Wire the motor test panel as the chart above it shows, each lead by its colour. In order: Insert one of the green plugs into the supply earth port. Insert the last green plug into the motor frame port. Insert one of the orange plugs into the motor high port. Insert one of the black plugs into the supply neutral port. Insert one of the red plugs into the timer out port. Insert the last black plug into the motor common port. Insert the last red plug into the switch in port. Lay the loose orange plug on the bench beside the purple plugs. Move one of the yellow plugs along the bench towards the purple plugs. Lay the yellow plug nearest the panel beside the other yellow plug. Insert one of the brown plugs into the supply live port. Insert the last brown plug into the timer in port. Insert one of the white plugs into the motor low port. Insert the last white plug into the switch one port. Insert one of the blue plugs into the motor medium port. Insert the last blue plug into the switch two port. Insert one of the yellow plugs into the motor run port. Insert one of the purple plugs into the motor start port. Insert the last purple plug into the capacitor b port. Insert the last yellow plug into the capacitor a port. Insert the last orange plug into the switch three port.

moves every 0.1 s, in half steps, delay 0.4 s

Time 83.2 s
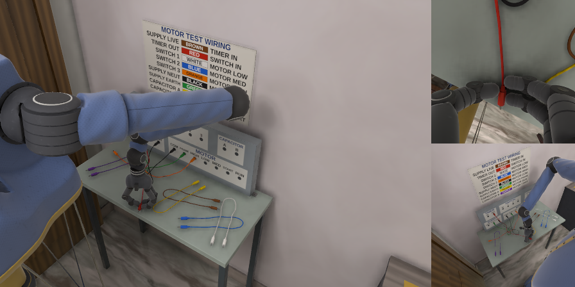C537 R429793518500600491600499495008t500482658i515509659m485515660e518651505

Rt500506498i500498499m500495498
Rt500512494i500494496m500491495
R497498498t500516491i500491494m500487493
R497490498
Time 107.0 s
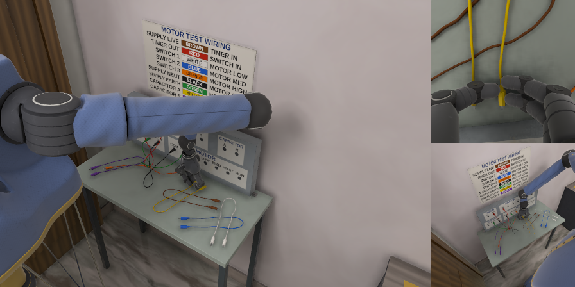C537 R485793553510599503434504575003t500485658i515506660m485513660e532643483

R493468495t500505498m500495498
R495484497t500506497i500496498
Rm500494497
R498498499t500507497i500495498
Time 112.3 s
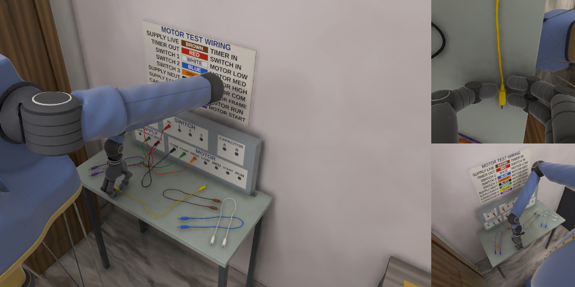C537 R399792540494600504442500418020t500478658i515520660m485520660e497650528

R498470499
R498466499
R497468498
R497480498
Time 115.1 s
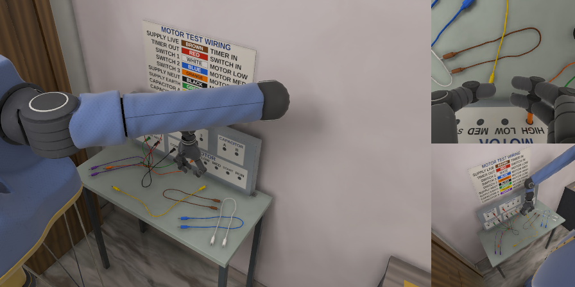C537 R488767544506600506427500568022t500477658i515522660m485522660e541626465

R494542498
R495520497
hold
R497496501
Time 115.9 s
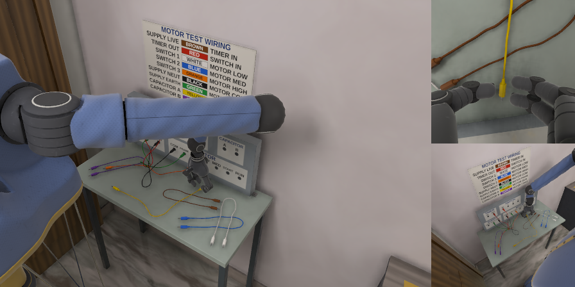C537 R493787544507600506433500574022t500477658i515522660m485522660e539636468

R499522497501502498500
R497526498
R497522498
R497510501
R497500501500500500500
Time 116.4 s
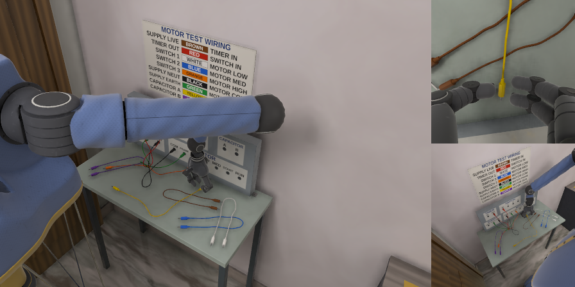C537 R493789544507600506433500575022t500477658i515522660m485522660e539638469

Rt500504500i500497501m500496500
Rt500505500i500496501m500495500
Ri500496501
Rt500503500i500496500m500495500
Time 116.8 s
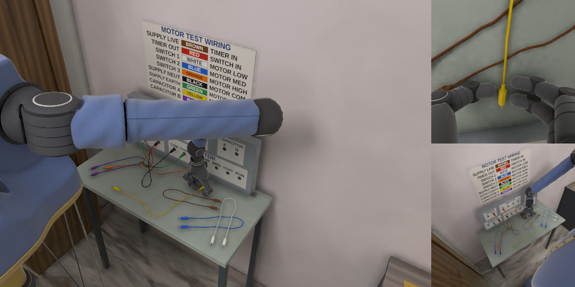C537 R493793544507600507434500575022t500477658i515521659m485522660e538640470

Rt500503500i500496500m500495500
Ri500496500m500495500
Rt500503500i500496501m500495500
R497498498t500499500i500496501m500501500
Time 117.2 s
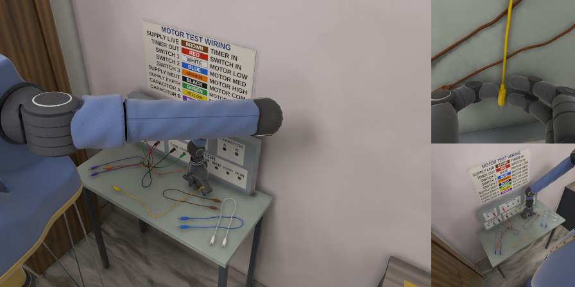C537 R493793544507600506434500575013t500482658i515517660m485517660e538640470

Rt500498500i500496501m500501500
Ri500496501
Ri500495500
Ri500495500
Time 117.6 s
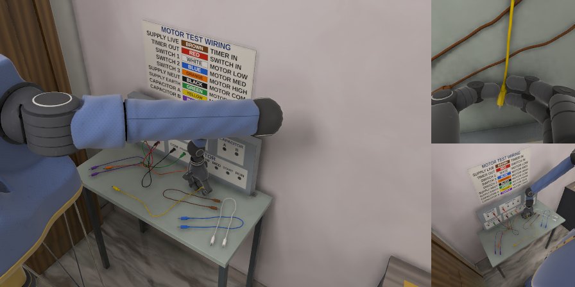C537 R493793544507600506434500575006t500484659i515513659m485513660e538640470

Ri500495500
Ri500496501
Rt500507497i500497498m500495498
Rt500512494i500494496m500491496
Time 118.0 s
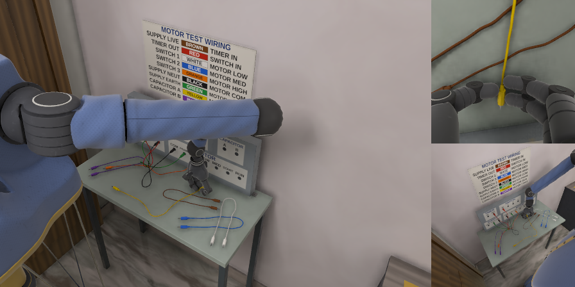C537 R493793544507600506434500575007t500482659i515508660m485514660e538640470

R498498499t500511495
R498488499t500507497i500496498m500493497
R498478499
R495468497t500507497e502484497
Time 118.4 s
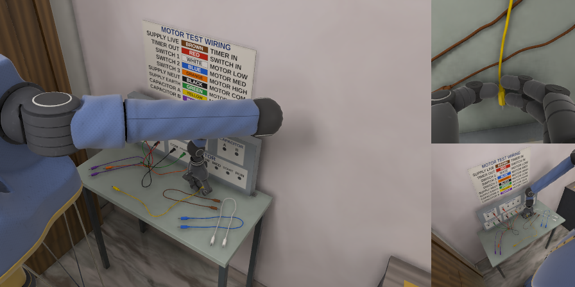C537 R493793544507600506434500575003t500484658i515505659m485513660e538640470

R493462493i500495497m500492496e505478493
R491460492t500508496i500494497
R494468491m500491496
R496480495
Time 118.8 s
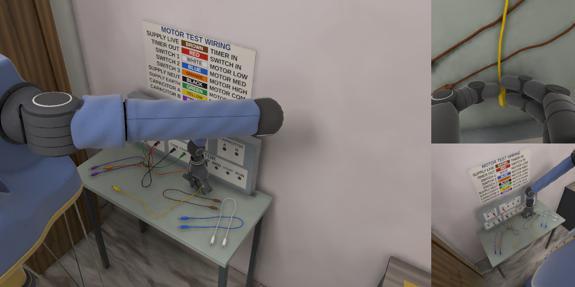C537 R493791544507600506434500575002t500485658i515505660m485513661e539638469

Rt500510495i500493496m500490495
R497498501
hold
R494496498498498499500t500511494i500492495m500489494
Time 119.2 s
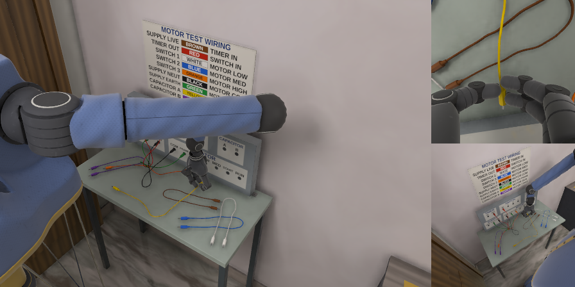C537 R492783542507600507434500575002t500485658i515505660m485513661e540634466

R481492499500490500500
R464488500500480500500
R440482500500464500500
R421476502500452500500e489492534
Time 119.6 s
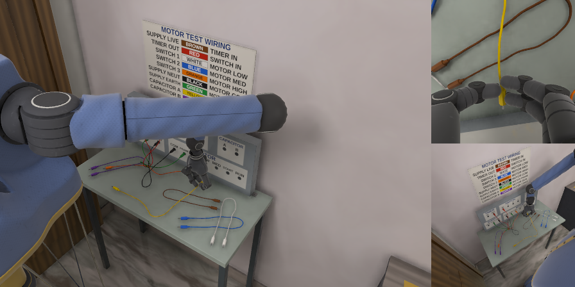C537 R492783542507600506434500575001t500485658i515505660m485513661e540634467

R411478502500446500500i500491495e487486544
R407482502499442502500t500513492i500490494m500487493
R406488499497442501500t500514491i500489493m500486492
R408494500500442500500i500489493
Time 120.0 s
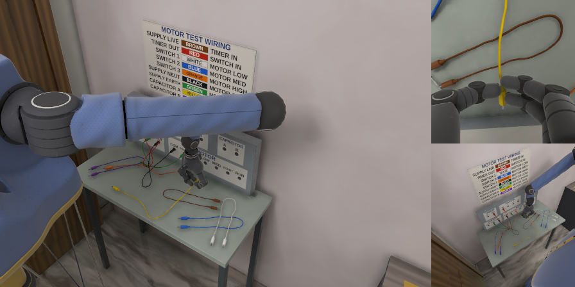C537 R482781542506600507419500559001t500486658i515505660m485513661e538633472

R405496501499442502500t500515491e475502558
R407496502499442502500i500489493e468500565
R406494503500442500500e465504566
R405496501500442500500e463506564
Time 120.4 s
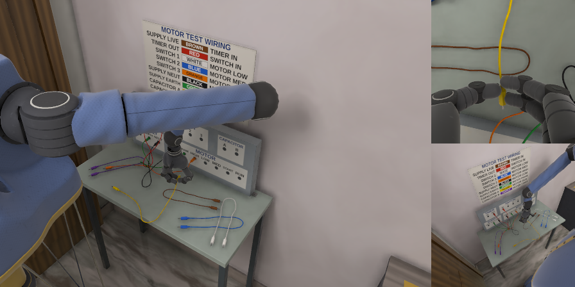C537 R462778542502600508402501519001t500486658i515504660m485513661e533633484

R406496499500442500500e457506567
R408498500497442501500e453508569
R417506501497448501500e454510563
R427516501500456500500
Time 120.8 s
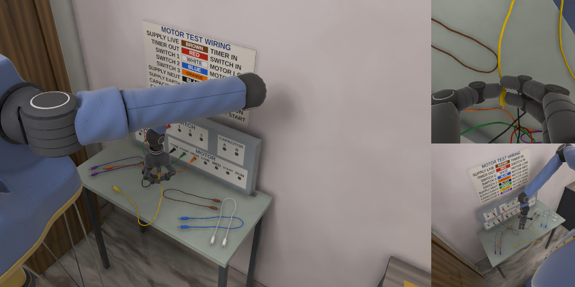C537 R441777543498600508403501474000t500486658i515504660m485513661e524633500

R451530501500472500500
R476538500500486500500t500513492i500490494m500486493
R493536500t500511494i500492495m500489494
R498532499
